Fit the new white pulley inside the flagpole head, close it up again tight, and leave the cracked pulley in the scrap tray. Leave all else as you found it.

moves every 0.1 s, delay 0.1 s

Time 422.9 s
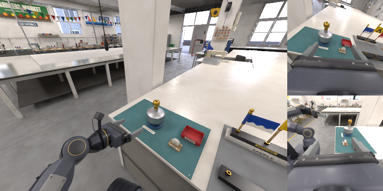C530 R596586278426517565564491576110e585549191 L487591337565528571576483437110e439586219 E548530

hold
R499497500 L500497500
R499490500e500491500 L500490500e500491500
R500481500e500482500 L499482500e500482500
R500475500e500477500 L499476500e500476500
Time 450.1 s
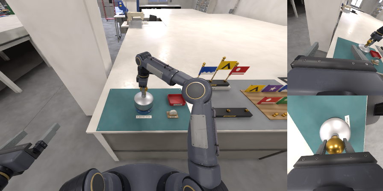C545 R500622380501600500496500400053e549567319 L409586293490528596597483515110e464582177 E500545

R498500499499442500500e505509507
R498500499499441500500
R498500499499441500500
R499500499499441500500
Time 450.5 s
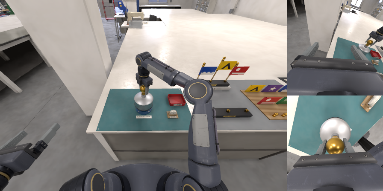C545 R500622380500600501578500437053e552571322 L409586293490528596597483515110e464582177 E500545

R499500498499445499510
R499500498499464499500
R499500498500486499500
hold
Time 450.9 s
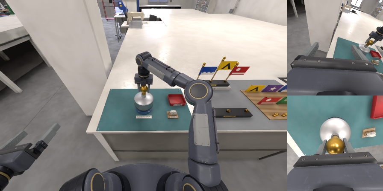C545 R500622380500600500600500493053e553572323 L409586293490528595597483515110e464582177 E500545

hold
hold
R501499499500504500500
R501499499500523500500
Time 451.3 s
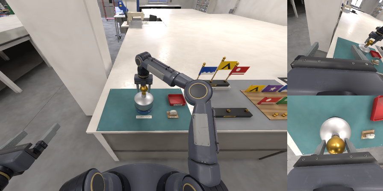C545 R499623380500600500600500496063e553572323 L409586293490528596597483515110e464582177 E500545

R501499499500545500500
R500499499500557500500e496497498
R500499500500558500500
R500499499500558500500
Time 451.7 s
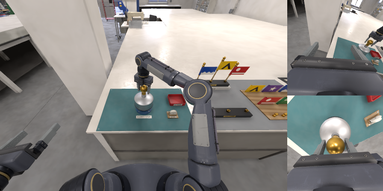C545 R499622380500600500579500438063e551570322 L409586293490528596597483515110e464582177 E500545

R501499499500559500500
R501499499500558500500
R501499499500558500500
R500499499501559500500
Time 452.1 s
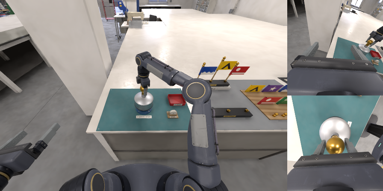C545 R500622380500600499507499400063e549567320 L409586293490528595597483515110e464582177 E500545

R500500499500559500500e497495496
R500499499500560500500
R500499499500558500500
R500499499500558500500
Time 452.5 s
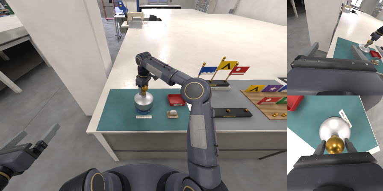C545 R499623380500600500438500422063e548566318 L409586293490528595597483515110e464582177 E500545

R501500499500559500500
R501499500500559500500e496496496
R501499499500559500500
R500499499500559500500
